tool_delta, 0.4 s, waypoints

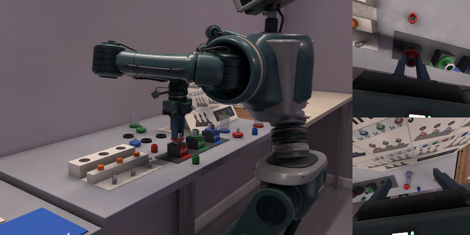R 161 189 1586, 0 100 0, 60 0 80, 110. L 6 326 1179, 0 100 0, 60 0 80, 26. Base. Camera 406, 0 22 98, 100 0 0

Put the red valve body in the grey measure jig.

L500499510500500500475 B500500500
